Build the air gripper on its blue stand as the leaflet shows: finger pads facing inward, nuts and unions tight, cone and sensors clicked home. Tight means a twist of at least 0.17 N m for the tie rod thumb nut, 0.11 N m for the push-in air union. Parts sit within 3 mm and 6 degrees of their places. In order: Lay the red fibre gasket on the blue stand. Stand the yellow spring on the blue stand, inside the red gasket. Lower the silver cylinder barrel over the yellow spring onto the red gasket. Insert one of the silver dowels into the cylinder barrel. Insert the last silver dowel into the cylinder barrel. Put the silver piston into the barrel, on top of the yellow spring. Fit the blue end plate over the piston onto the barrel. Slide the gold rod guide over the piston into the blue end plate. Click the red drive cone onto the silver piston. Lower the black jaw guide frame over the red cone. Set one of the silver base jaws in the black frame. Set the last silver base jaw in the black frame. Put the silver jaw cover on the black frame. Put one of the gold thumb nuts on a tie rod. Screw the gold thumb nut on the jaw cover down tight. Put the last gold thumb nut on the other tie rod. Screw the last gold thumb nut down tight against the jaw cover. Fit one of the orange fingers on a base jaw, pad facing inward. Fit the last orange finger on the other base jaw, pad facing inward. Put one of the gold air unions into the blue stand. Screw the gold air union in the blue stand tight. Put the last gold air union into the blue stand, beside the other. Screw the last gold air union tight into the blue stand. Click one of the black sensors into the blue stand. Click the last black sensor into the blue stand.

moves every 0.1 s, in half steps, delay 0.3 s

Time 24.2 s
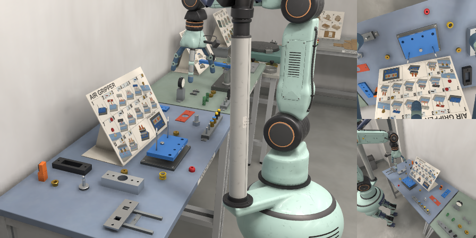C524 R517600574499600500409500459142t500418647i571541647m429541647e591535528

hold
B501500503
B504499511
B509499523
B514498534
B518498545
B522498554
B525498562
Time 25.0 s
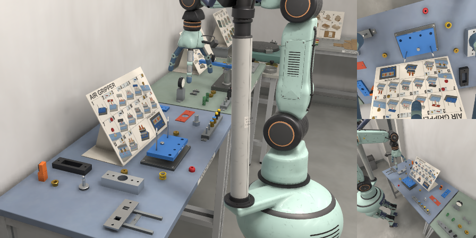C524 R514600572499600501411500455142t500418647i571541647m429541647e590535530

B527497568
B529497573
B530498577
B530498578
B531498579
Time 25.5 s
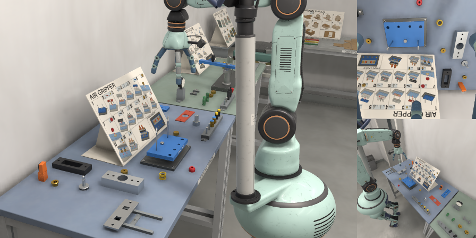C524 R501600567499600501423500436142t500418647i571541647m429541647e585535541

B530497576
B529497574
B527498567
B524498561
B520498553
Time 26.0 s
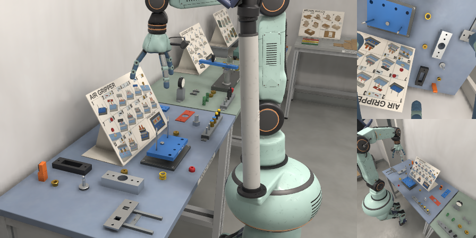C524 R486600555499600500445500417142t500418647i571541647m429541647e573535555

B517498543
B513498533
B509499522
B504500511
hold
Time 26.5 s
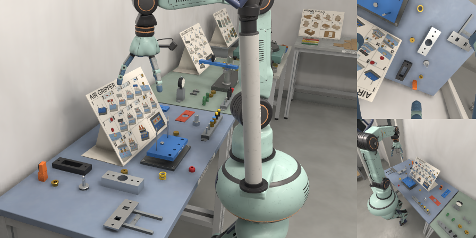C524 R477600544499600500463500407142t500418647i571541647m429541647e563535562

hold
hold
hold
hold
hold
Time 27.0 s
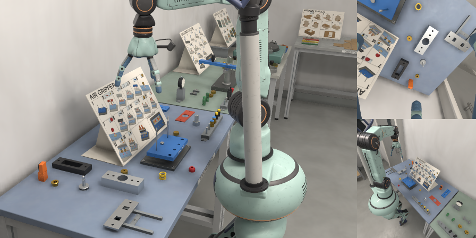C524 R477600542499600500466500406142t500418647i571541647m429541647e561535563

R505498514500504500500t500502500i498499500m502499500
R508498534500510500500t500512500i490494500m510494500
R516512561500520500500i490494500m510494500
R521530581500528500500t500510499i491495499m509495499
R526542592500532500500t500506499i491495499m509495499
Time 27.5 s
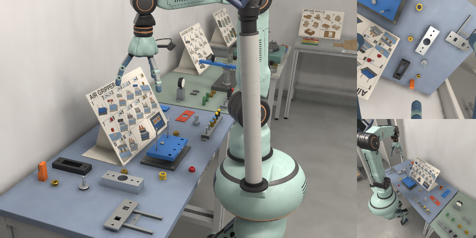C524 R477600545499600500464500407142t500420647i569540647m431540647e561535564

R524546597502532500500t500505500i490495500m510495500
R524550597502530500500t500505500i489494500m511494500
R524552595502530500500t500507500i489494500m511494500
R526554596502532500500t500508500i490494500m510494500
R526554596502532500500t500508500i490494500m510494500
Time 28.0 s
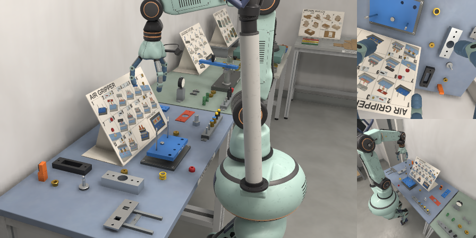C524 R483610568499600499440499420108t500435646i552530647m448530647e568535561

R524554595502532500500t500509500i496497500m504497500
R524554595502532498500t500509500i496497500m504497500
R524554595502532498500t500509500i497498500m503498500
R526556596502532500500t500502500i496498500m504498500
R526556596502530500500t500513498i482490495m518490495
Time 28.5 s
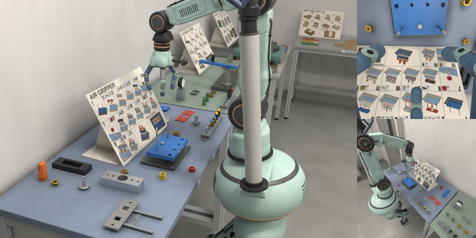C524 R490624593499600499420499441080t500448646i540523647m460523647e565535558

R524554595504530500500t500504500i496498499m504498499
R524554595504532500500t500515497i486492496m514492496
R524556595502532498500t500498501i509505502m491505502
R524556597502532498500
R524556597502532500500
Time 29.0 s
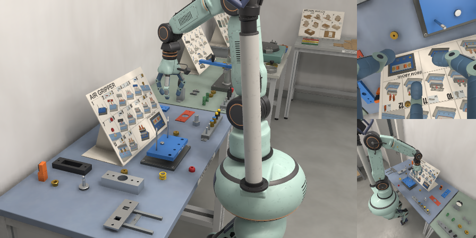C524 R496639619499600499406499466055t500460646i528516645m471516645e552536564

R526554594502532500500
R524556597502530500500
R522556597502530500500
R524558597502532500500
R524556595504532500500
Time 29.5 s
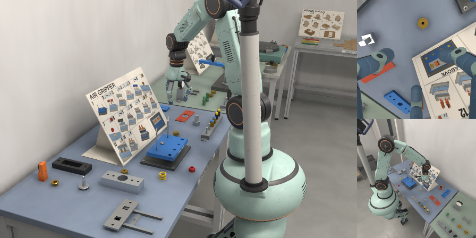C524 R503654645500600499400499495068t500458647i536521646m464521646e541542582

R524558593502530498500
R524560591502530498500
R522562589502530500500
R519560575502524500500
R514556557502518500500
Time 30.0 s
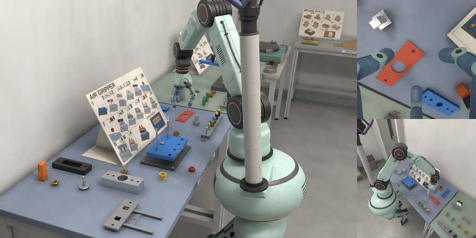C524 R510669670500600499403500524068t500458647i536521646m464521646e536554604

R506540532502512500500
R501524512
R500512502
hold
hold
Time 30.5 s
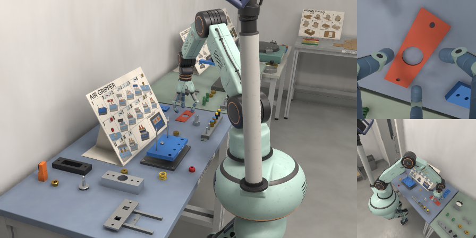C524 R514682686500600499409501541068t500458647i536521646m464521646e535567621

hold
R496510500502498500500
R494520502
R496524502
R498524500
hold
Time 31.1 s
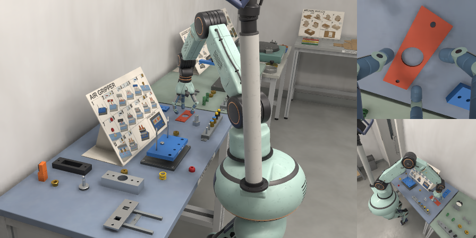C524 R514684686500600500409500540068t500458647i536521646m464521646e535568621

R500504500
hold
hold
R500498500
Rt500505500i496498500m504498500
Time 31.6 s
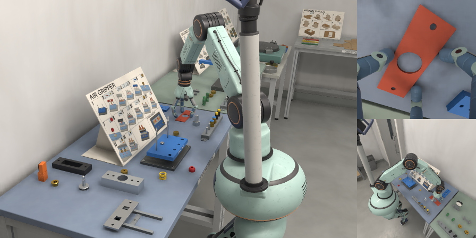C524 R513688686500600500408500540068t500458647i536521646m464521646e534570623

R500498500
Rt500505500
Rt500505500i496498500m504498500
Rt500505500m504498500
Rt500505500i496497500m499500500
Rt500505500i496497500
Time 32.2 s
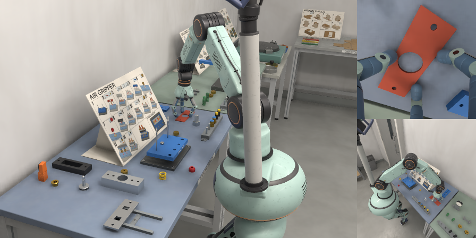C524 R513688686500600500408500540060t500463647i533520646m467519646e534570623

Rt500505500i500499500
Rt500503499i498497499m503498499
Rt500505498i495495498m507495499
Rm507495499
hold
hold
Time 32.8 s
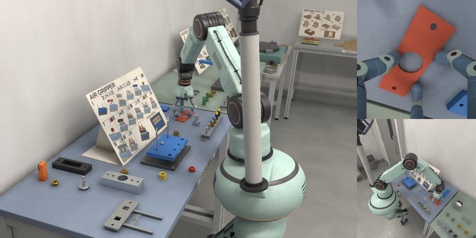C524 R513688686500600500408500540055t500468647i530519647m468520646e534570623

R500492500
R500484500
R500476494
R497470484
R489458463
R484448441
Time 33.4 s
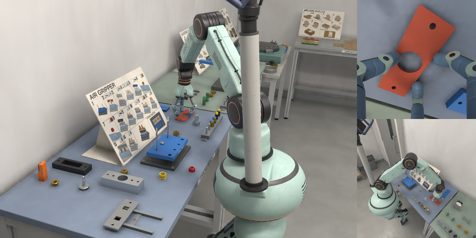C524 R513686686500600500408500540051t500467647i528518646m472519646e534569622

R479446423500498500500
R478448415
R478452411498498500500
R476454411
R474452410
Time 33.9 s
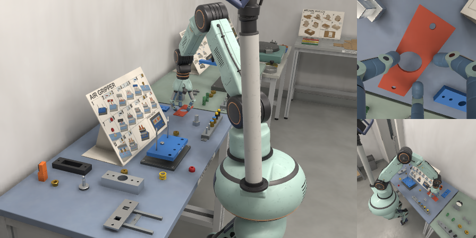C524 R510675674500600501408499540051t500467647i527518646m472518646e535558610

R476454409498498498500
R476454409
R476454409
R476452409
R476452409498498500500
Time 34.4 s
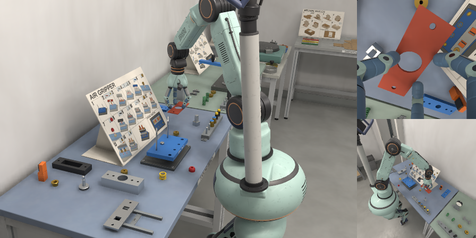C524 R504662649500600501408500538051t500467647i527518646m472518646e537546590

R476454409
R476454407
R474454410498498500500
R474454410
R476458407
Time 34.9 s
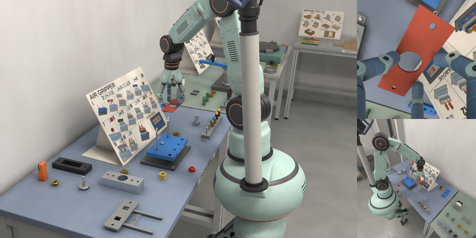C524 R497649625500600501407500537051t500467647i527518646m472518646e546538571

R474468406496498500500
R476490413
R479512425
R485536449
R492548472
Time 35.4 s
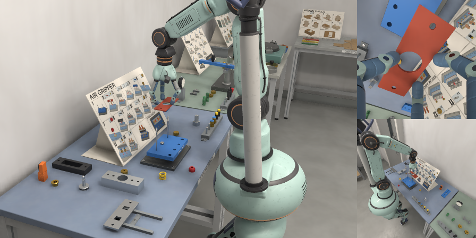C524 R491638599500600501407500536051t500467647i527518646m472518646e557535561

R495542488
R498526496500500500500
R500512500
R500506500
hold
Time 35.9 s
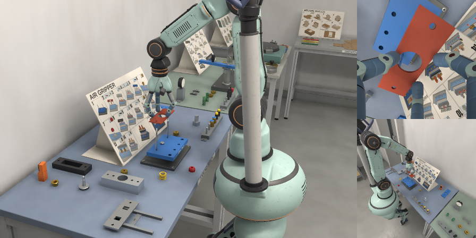C524 R488647587500600500407500535051t500467647i527518646m472518646e555536562

hold
hold
R500502500
R502506500
R504510498
R504510498500498500500
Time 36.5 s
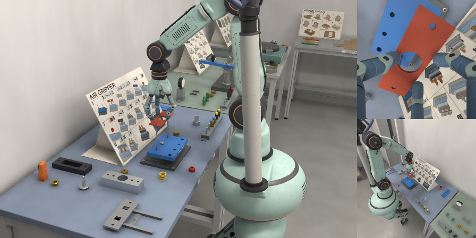C524 R488649587500600500406500535051t500467647i527518646m472518646e553536563

R502510498
R500508500
R500506500
R502506500
R502506500
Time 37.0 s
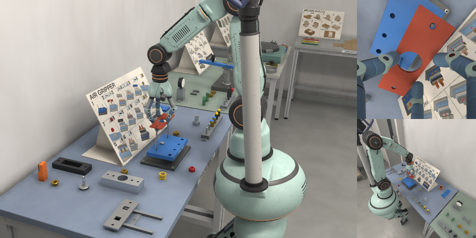C524 R488651587500600500406500535051t500467647i527518646m472518646e553536563

hold
hold
R500510500500500502500
R500520498
R500524498502500502500
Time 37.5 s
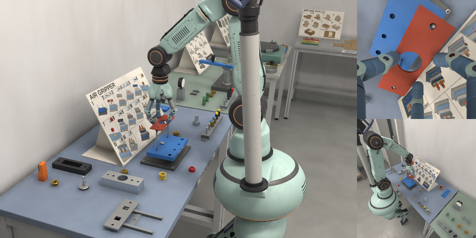C524 R488653587500600500406500535051t500467647i527518646m472518646e552536563

R502524500
R502514500500500502500
R500504500
hold
hold
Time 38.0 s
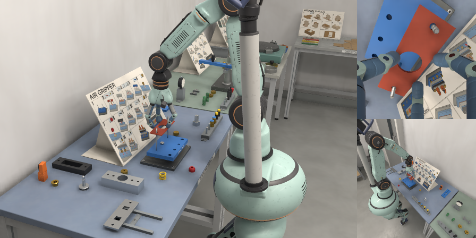C524 R488658587499600501406499535050t500467647i527518646m472518646e549537564

R500510500
R500522500
R502536500
R502546500
R502550500
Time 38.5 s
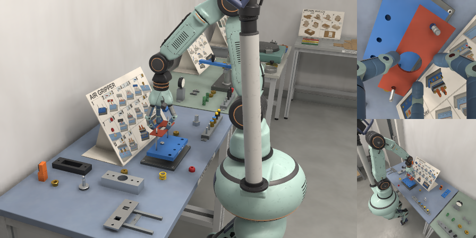C524 R488660587498600501406498535050t500467647i527518646m472518646e548537564

R502550500
R502540500
R502530500
R502520500
R502512500
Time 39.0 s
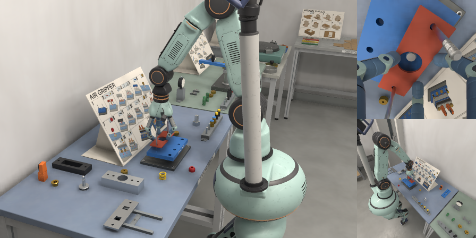C524 R488672587498600501406498535050t500467647i527519646m472519646e539540568

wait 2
Rt500505499
Rt500502500i501497500m499497500
Rt500496500i505500500m495500500
R500502500t500492500i508501501m492501501
Rt500492500i508502501m492502501
R500500500t500493500
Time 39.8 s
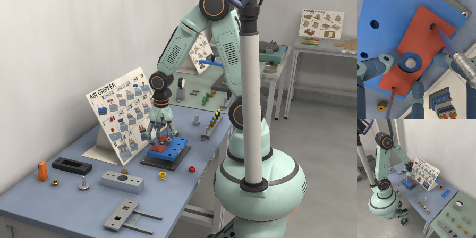C524 R488676587498600501406498535050t500467647i527519646m473519646e535541570

Ri502501500m498501500
Rt500499500
Rt500501500
hold
hold
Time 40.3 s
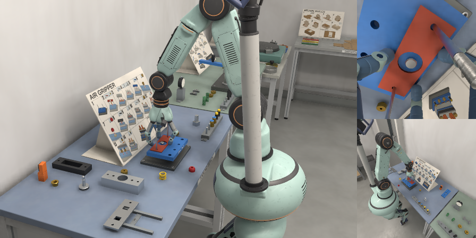C524 R489676587498600501406498535067t500458646i535521647m464521647e535541570

R500486500
R500470500
R500448500
R500428500
R500418500
R500420500t500506500i495497500m506497500
R498440500t500512500i490494500m511494500
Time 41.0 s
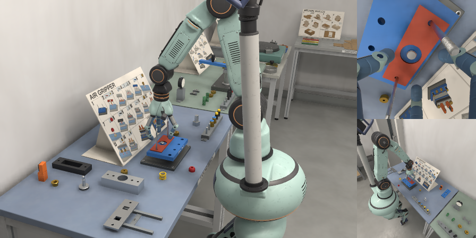C524 R489667587498600501406498535067t500459646i535521647m464521647e540539568

R498458500t500512500i490494500m511494500
R500460494t500508498i490494497m510494497
R501456482t500503500i497498500m503498500
R505466456t500509497i489493496m512493495
R507484429500500498500t500499501i501501501m499500501
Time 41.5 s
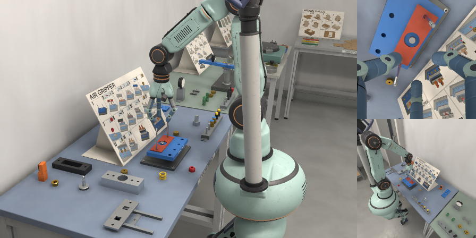C524 R489650587498600501406498535044t500471646i526515647m474515647e554536562

R508508411t500498501i502501501
R508526403i505503502m494503502
R510540405498500498500
R508550409
R507562417
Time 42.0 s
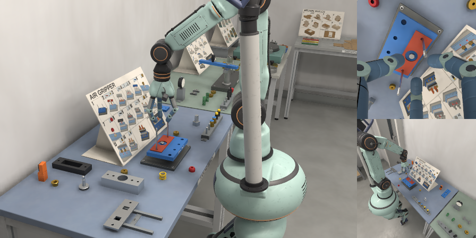C524 R490646570499600502406498535037t500473646i523513646m478513646e562535561

R507574427
R506588443
R505594458
R504588476
R503574488
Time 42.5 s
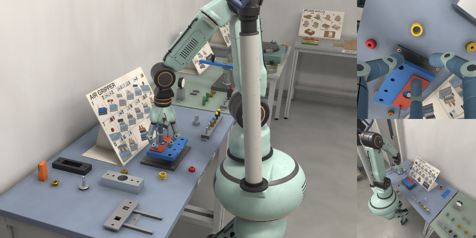C524 R492662548500600501406499535040t500472646i524514646m476514646e552536562

R502550496498500500500
R502528498
R500512500
R500504500
hold
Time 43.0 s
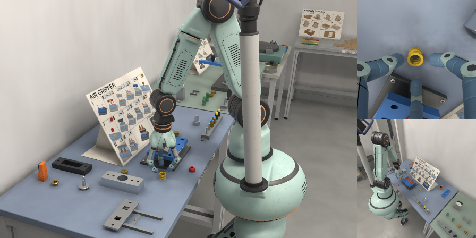C524 R493681543500600500406500535040t500472646i524514646m476514646e532542557

hold
R502510500
R504520500
R502526500
R500524500
R500514500
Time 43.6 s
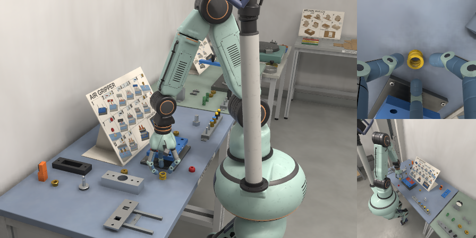C524 R493683543500600500406500535040t500472646i524514646m476514646e529543557

hold
hold
Rt500504500i496498500m504498500
hold
Rt500505500i496498500m504498500
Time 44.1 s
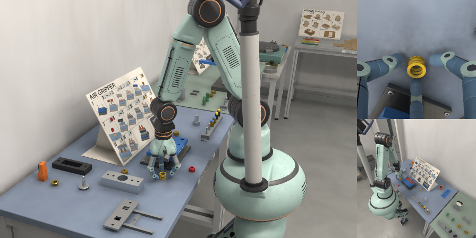C524 R493687543500600500406500535040t500472646i524514646m476514646e525545555

Rt500504500i496498500m504498500
Rt500504500i496498500m504498500
Rt500504500i496497500m504498500
Rt500504500i496497500m504498500
Rt500501500i500499500m501500500
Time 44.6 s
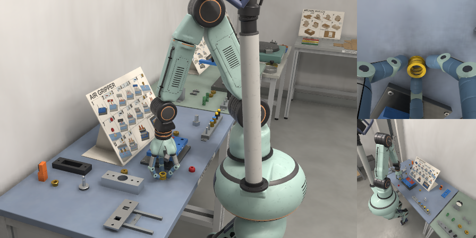C524 R493687543500600500406500535028t500479646i519511646m481511646e525545556

Rt500504498i495497497m505497497
Rt500508496i489494494m510494494
Rt500511495i486492493m513492493
hold
Ri487493494
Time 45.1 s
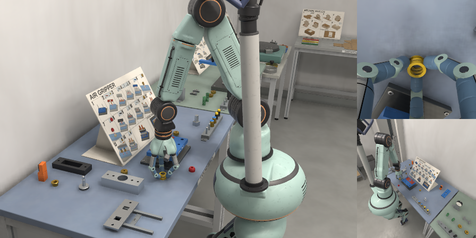C524 R493687543500600500406500535022t500481646i517509646m484510646e525545556

hold
hold
R500492500
R500480500
R500464502
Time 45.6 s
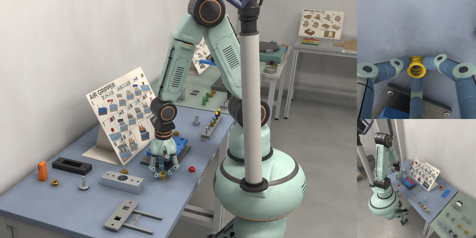C524 R493687543500600500406500535021t500482646i516509646m484509646e525545556

R498448506
R499428516
R498412530
R497410546
R496416560
